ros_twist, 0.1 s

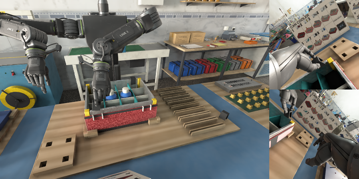R 493 -297 206, 0 0 -100, 100 0 0, 32, tips 13 8 104, 13 70 105, 5 37 62, -8 34 55, -18 33 50. L 604 -108 176, 3 -19 -98, -100 1 -3, 7, tips 14 -26 104, 13 -54 105, 5 -38 53, -9 -36 47, -17 -32 45. Base. Camera 1034 -86 482, -82 25 -52, 28 96 1

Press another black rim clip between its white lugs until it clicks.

right_twist: {linear: {x: 0.000, y: 0.000, z: 0.000}, angular: {x: 0.00, y: 0.00, z: 0.00}}
right_gripper: {position: 0.032}
right_thumb: {thumb_x: 0.000, thumb_y: 0.000, thumb_z: 0.000}
right_index: {index_x: 0.000, index_y: 0.000, index_z: 0.000}
right_middle: {middle_x: 0.000, middle_y: 0.000, middle_z: 0.000}
right_ring: {ring_x: 0.000, ring_y: 0.000, ring_z: 0.000}
right_little: {little_x: 0.000, little_y: 0.000, little_z: 0.000}
left_twist: {linear: {x: 0.009, y: -0.007, z: -0.018}, angular: {x: 0.00, y: 0.00, z: 0.00}}
left_gripper: {position: 0.000}
left_thumb: {thumb_x: 0.000, thumb_y: 0.000, thumb_z: 0.000}
left_index: {index_x: 0.000, index_y: 0.000, index_z: 0.000}
left_middle: {middle_x: 0.000, middle_y: 0.000, middle_z: 0.000}
left_ring: {ring_x: 0.000, ring_y: 0.000, ring_z: 0.000}
left_little: {little_x: 0.000, little_y: 0.000, little_z: 0.000}
cmd_vel: {linear: {x: 0.000, y: 0.000}, angular: {z: 0.00}}
